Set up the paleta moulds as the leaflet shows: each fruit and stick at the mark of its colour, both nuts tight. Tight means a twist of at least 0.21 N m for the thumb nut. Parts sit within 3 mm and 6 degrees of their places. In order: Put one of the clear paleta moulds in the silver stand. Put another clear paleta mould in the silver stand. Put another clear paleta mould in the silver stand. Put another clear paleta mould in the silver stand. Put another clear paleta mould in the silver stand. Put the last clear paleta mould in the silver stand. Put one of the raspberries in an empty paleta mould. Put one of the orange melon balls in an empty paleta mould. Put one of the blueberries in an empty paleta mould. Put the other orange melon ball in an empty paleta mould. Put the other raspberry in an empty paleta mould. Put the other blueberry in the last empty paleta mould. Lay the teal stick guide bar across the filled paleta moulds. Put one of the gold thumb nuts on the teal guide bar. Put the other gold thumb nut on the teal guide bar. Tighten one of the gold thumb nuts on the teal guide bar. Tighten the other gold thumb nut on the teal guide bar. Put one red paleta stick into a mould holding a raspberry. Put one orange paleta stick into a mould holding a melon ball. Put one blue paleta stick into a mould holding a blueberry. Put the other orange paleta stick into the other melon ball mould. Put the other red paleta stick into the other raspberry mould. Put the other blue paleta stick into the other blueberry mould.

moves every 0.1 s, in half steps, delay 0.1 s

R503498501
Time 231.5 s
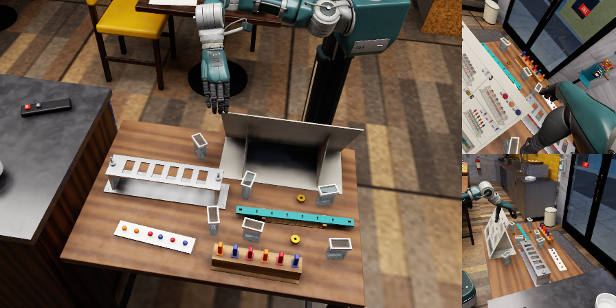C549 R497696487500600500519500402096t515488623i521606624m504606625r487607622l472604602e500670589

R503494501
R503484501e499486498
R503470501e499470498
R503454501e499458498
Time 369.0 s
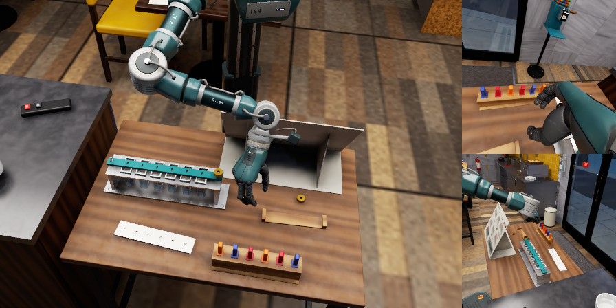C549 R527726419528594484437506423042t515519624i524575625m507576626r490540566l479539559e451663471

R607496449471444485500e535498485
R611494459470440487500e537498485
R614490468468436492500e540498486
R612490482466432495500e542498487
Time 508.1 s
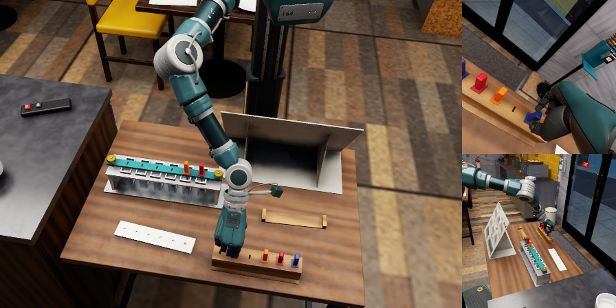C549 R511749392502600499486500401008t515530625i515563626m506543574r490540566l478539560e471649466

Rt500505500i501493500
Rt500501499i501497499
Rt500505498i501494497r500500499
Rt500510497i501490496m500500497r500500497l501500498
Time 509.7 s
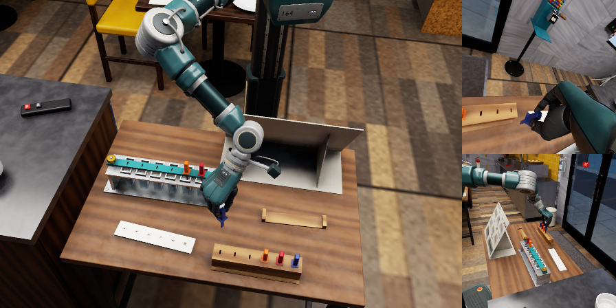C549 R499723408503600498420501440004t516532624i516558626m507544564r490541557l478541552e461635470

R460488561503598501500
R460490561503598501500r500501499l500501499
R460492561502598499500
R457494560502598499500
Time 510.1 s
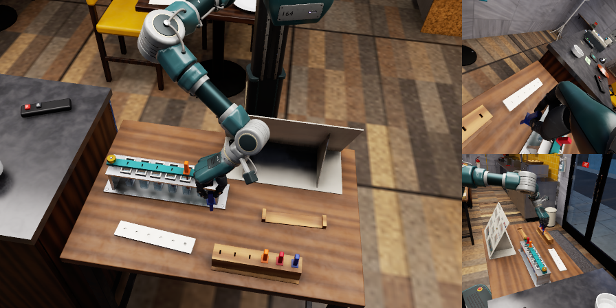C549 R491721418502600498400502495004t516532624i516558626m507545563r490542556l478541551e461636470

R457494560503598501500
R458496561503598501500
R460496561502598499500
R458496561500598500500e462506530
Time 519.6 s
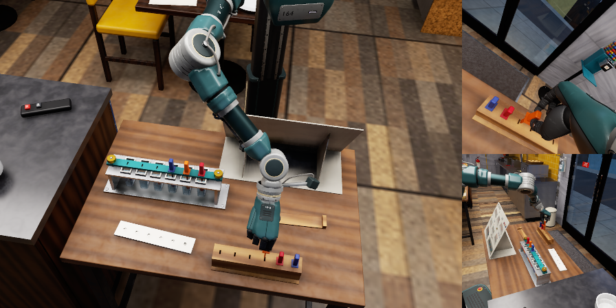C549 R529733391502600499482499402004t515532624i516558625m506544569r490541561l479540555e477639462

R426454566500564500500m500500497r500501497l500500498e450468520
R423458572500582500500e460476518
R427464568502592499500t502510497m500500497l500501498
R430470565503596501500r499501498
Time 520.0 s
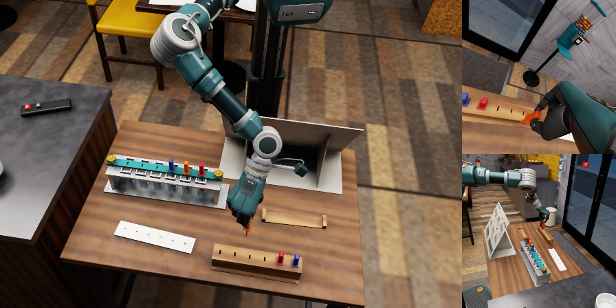C549 R516725402503600498447500415004t515532624i516558625m506544566r490541558l479540553e469634465

R432474564503598501500
R432470564503598501500t501510497m500501498r499501499l500501499
R430470565503598501500
R430470565503596501500
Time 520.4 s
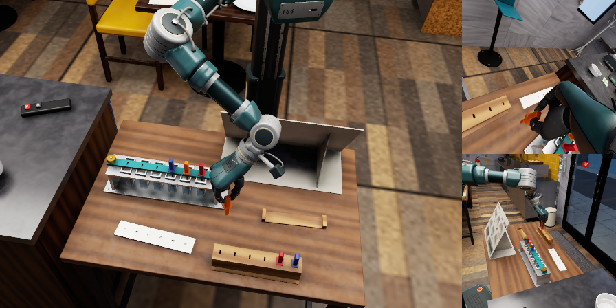C549 R500719416503600498403502475004t515532624i516558625m506545563r490542556l478542551e463633468

R430472565501596502500
R430474565501598502500e461498527
R428476566503598501500e454494533
R428476566502598499500
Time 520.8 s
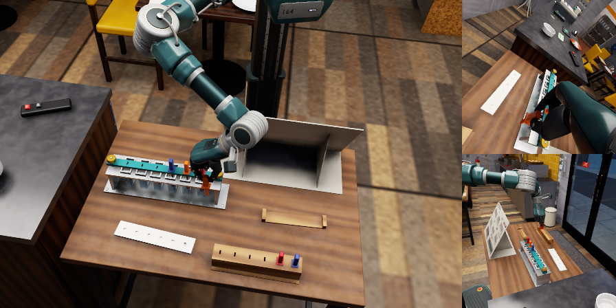C549 R485713428501600497409502541004t515532624i516558625m506545562r490542556l478542551e455633474

R428478566502596499500
R426484566502596499500
R427490568503596501500
R423500572503596501500
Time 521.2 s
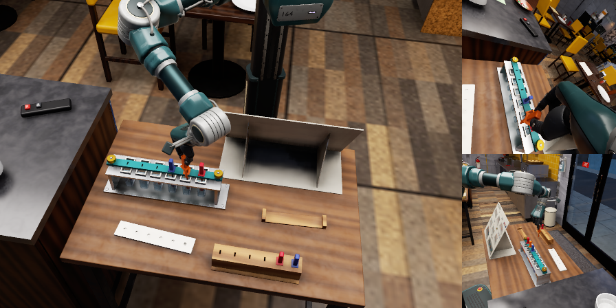C549 R470710441501600498454503589004t515532624i516558625m506545562r490542556l478542551e442633486

R422512572500592500500
R428534566500572500500
R443552554500548500500
R467556533502524499500
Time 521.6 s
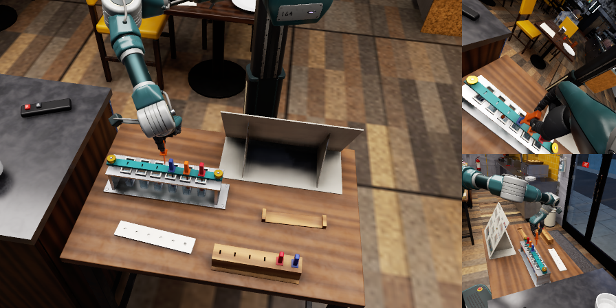C549 R454714454500600498510502599004t515532624i516558625m506545562r490542556l478542551e432636501

R486548515500510500500
R499528504
hold
hold
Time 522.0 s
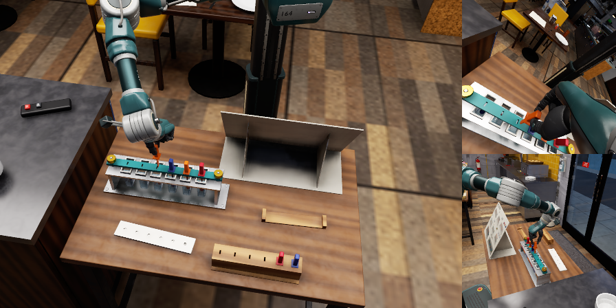C549 R451723456500600498517502598004t515532624i516558625m506545562r490542556l478542551e432637501

hold
hold
hold
R498500501503502501500
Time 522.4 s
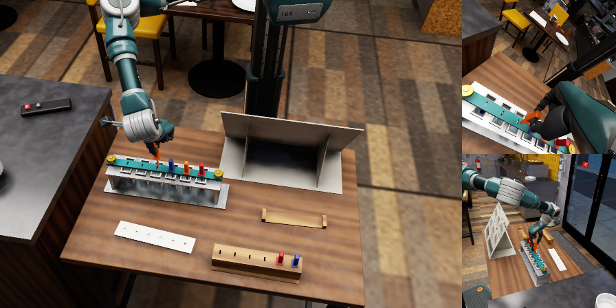C549 R451723457500600498517502598004t515532624i516558625m506545562r490542556l478542551e432637501

R494502502505502502500
R496504501
R499504503
R501504504
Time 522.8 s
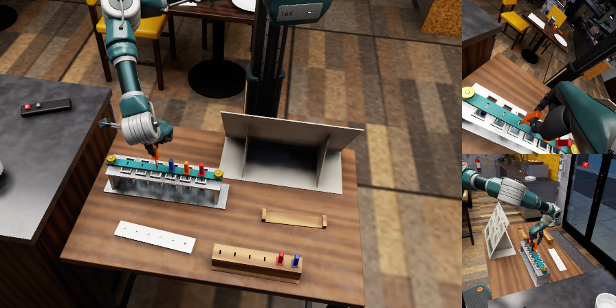C549 R450723456499600501518500598004t515532624i516558625m506545562r490542556l478542551e433638500

R501504504
R503504503
R503504501e505498490
R503508501
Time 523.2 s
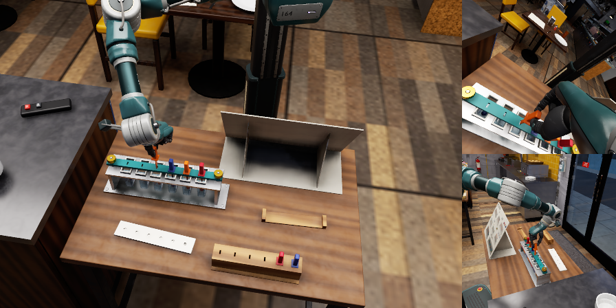C549 R450724457499600501518500598004t515532624i516558625m506545562r490542556l478542551e433638500

R501508502
R501508504
R501504504
hold
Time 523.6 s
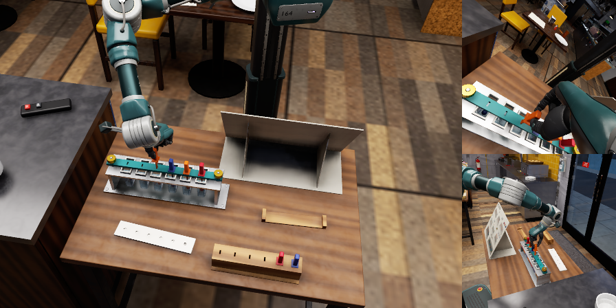C549 R450726457499600501518500598004t515532624i516558625m506545562r490542556l478542551e433638499

hold
hold
R501516502
R501534502
R503544503
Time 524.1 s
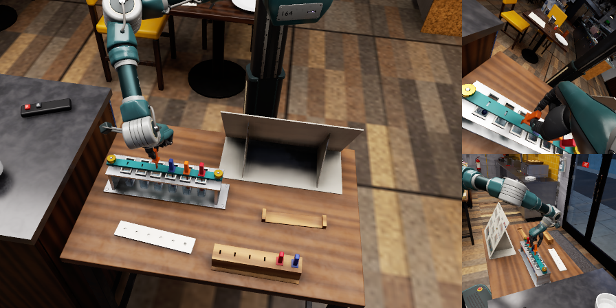C549 R449729457499600500518500598004t515532624i516558625m506545562r490542556l478542551e434639497

R503538503
R501522504
hold
hold
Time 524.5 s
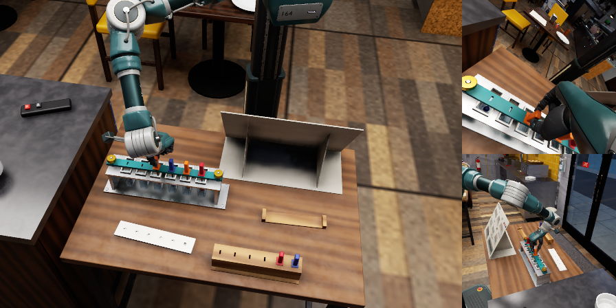C549 R450735456499600501518499598004t515532624i516558625m506545562r490542556l478542551e436641495

R503498503
hold
hold
hold
hold
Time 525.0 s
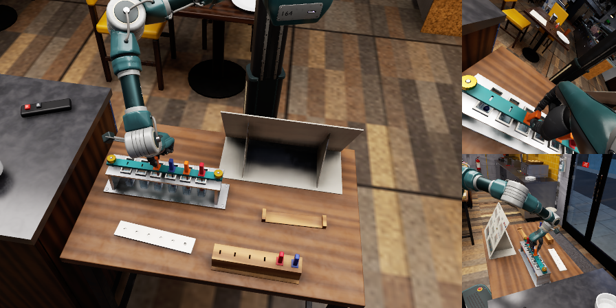C549 R450735457499600501518500598004t515532624i516558625m506545562r490542556l478542551e436641495

R503498503
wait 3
Rt500505499i501495499
R501498502500498500500t499500500i500499500
Rt500499500i500501500
R503494503t501498500i500501500
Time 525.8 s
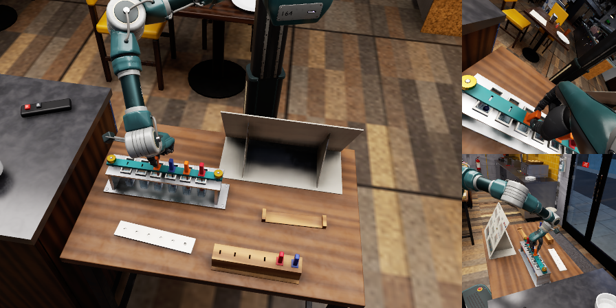C549 R450735456499600501517499598006t515531624i516559626m506545562r490542556l478542551e436641495

R503476503t501498500i500502500
R504456501t500497500i499503500
R518446490500494500500t500492500i499510500m500499504r500500503l500499503
R536448477500484500500t500492500i500511500r500499504
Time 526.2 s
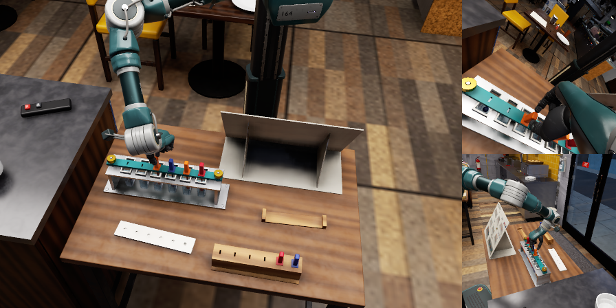C549 R450730456499600501517500599010t515528624i515562626m506545562r490542556l478542551e434639497

R566462453500462500500t500495500i500508500m500499508r500498507l501498506
R586480438500440500500t500498500m500500505l500499503e556496423
R592494431500420500500m500500506r500500504
R587500435500410500500m500499503r500500502l500500502
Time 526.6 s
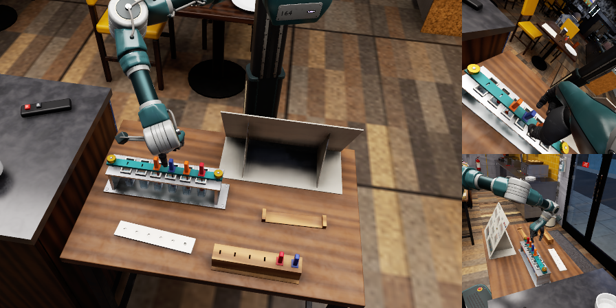C549 R464723446499600500486500599021t515522624i515572626m506544570r490540563l478540556e444638484

R582504444500404500500m500500503r500500502
R580508444498404501500m500500502
R580510444498404501500r500500501l501500501
R581512442499406498500l501500501e566496453
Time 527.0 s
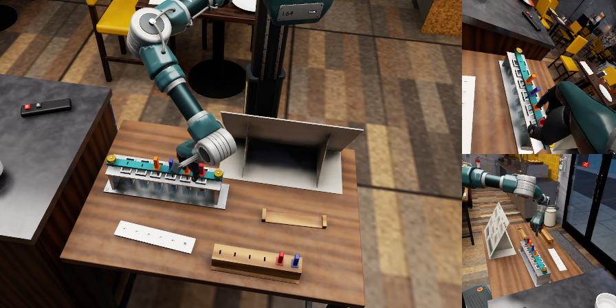C549 R481725434499600499427500568021t515521624i515572626m506543574r490540565l478540558e458639472

R581512440499406498500e559492462
R579512440497404499500e553492469
R580514444498404501500l500499501
R580516444500406500500
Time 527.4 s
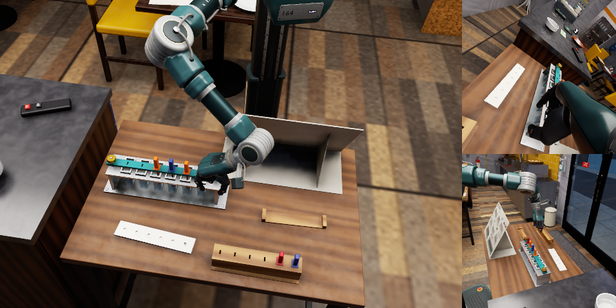C549 R497727421500600499400500508021t515521624i515572626m506543574r490540566l479540559e470637465

R579516442499406498500
R579516440499404498500
R577516441499404498500
R579518442499404498500
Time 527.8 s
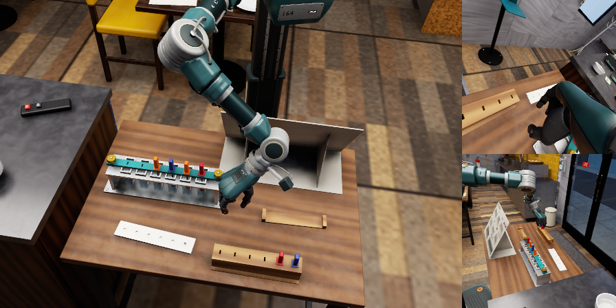C549 R514731409501600500417500444021t515521624i515572626m506543574r490540566l478539560e476637462

R582520439499406498500
R587524435499410498500e537510489
R587526435499428498500e547528488
R582528439497450497500e552546490
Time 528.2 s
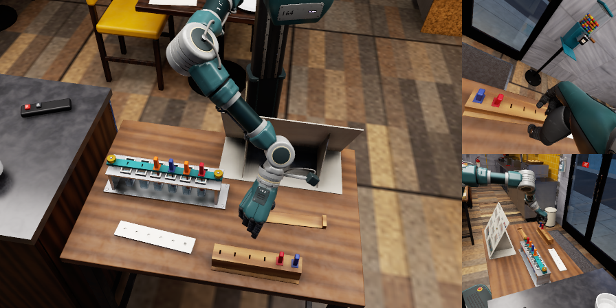C549 R531735396501600500468500405021t515521624i515572626m506543574r490540566l478539560e484639460

R562530455499474496500e550550493
R538524470499490498500
R517516488
R506506498497500499500
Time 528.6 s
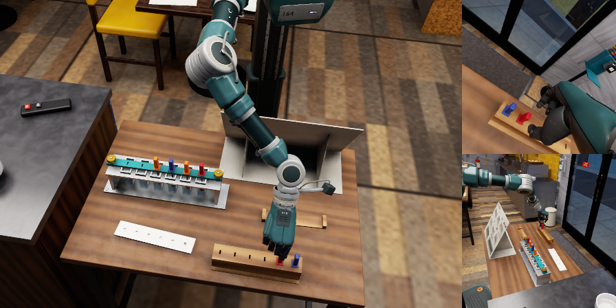C549 R542741388501600501486501401021t515521624i515572626m506543574r490540566l478539560e493646458

hold
hold
hold
hold
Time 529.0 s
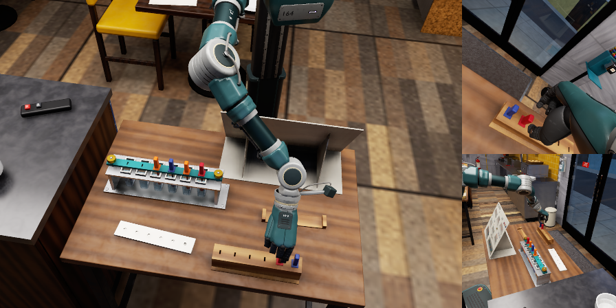C549 R542741388502600499486500401021t515521624i515572626m506543574r490540566l478539560e493647459

hold
R499500503
hold
hold
hold
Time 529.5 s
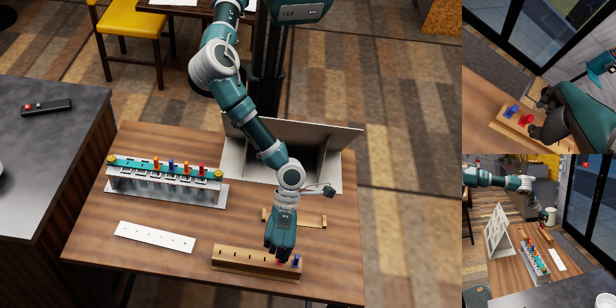C549 R542742387502600499485500401021t515521624i515572626m506543574r490540566l478539560e492647459

R501514504t500502500i500496499
R501530504t500505500i500493499
R502540506i500494500
R503532501t500504500
R503520503t500504500i500496500
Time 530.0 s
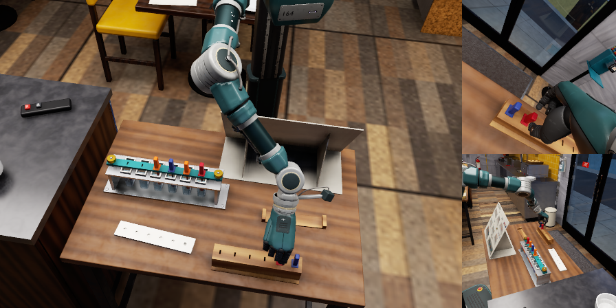C549 R542748388502600500485500401014t515526624i515567625m506543574r490540566l478539560e495652459

Rt500504500i500495500
Rt500504500i500495500
Rt500504500i500495500
Rt500504500i501494500
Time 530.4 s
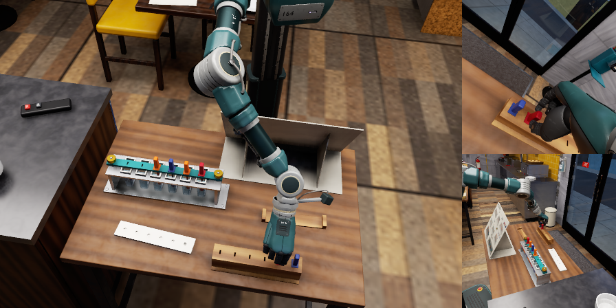C549 R542750388502600500485500401007t515530624i516561626m506543574r490540566l478539560e496652459

Rt500504500i501494500
Rt500503499i501496499
R501494504t500507498i501493497m500500498r500500498l501501498
R501476504t501512496i502489495m500500497r500500497
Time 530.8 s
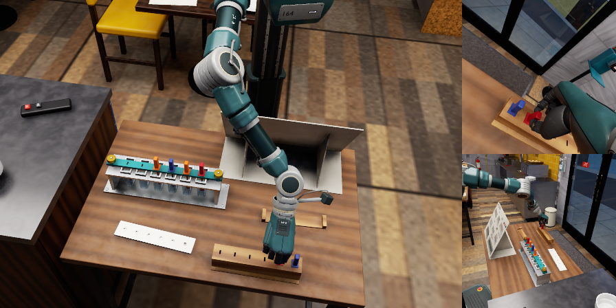C549 R542749388502600499485500401005t515531625i516559626m506543574r490540566l478539560e495652459

R501454502i501490496m500500497l501501497
R501436502t501512496i501489496m500500497r500500497
R498428505t501512497m500500497r500500497l501500498
R479434512m500500497l500500498
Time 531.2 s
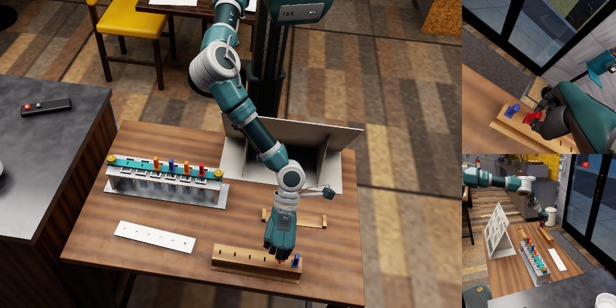C549 R542742387502600499485500401003t515532624i516558625m506544571r490540563l479540557e492647459

R454448520m500500497r500500497l500500498
R422462532
R398468542m500500497r500501497l500501498
R382474550502502499500
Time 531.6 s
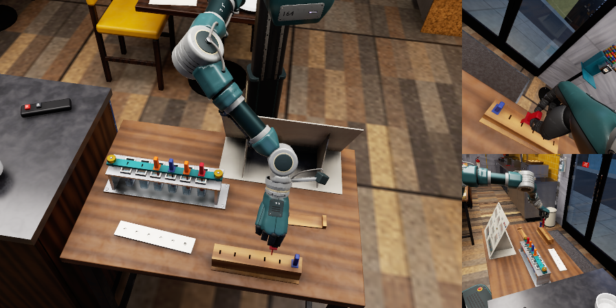C549 R531730392502600499485499401004t515532624i516558625m506544567r490540559l479540554e475637463

R381478553m500500497r500501498l500501498
R382482556e394492567
R386484561
R387484570m500501498r500501499l500501499
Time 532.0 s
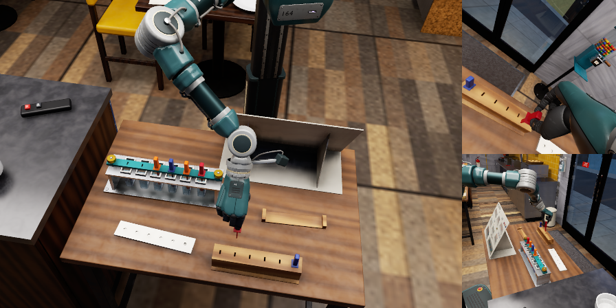C549 R506725402502600499485499401004t515532624i516558625m507544564r490541557l478541552e452633476

R391486576e406506599
R394484580500502500500e411512610
R395484581e422506615
R398484585
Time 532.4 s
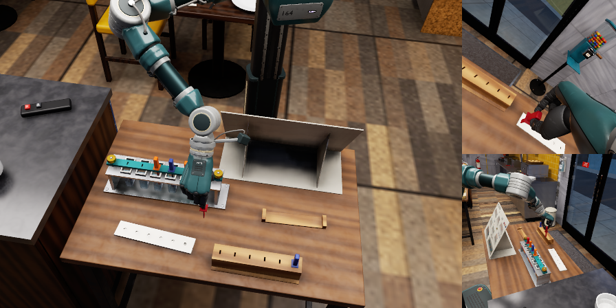C549 R485723414501600499484499401004t515532624i516558625m507545562r490542556l478542551e437634492

R402486590
R405488593
R405488593
R405490593500502500500
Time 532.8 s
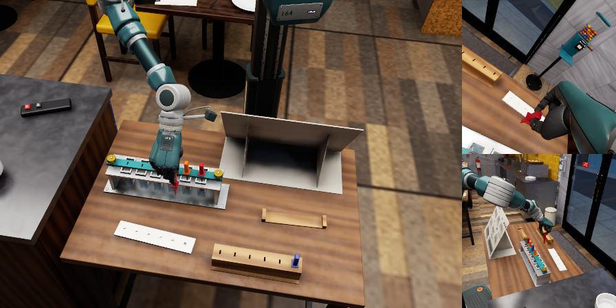C549 R462720434501600498484498401004t515532624i516558625m507545562r490542556l478542551e423635525

R407494592
R416500587e499498617
R427504575e504496596
R445512555
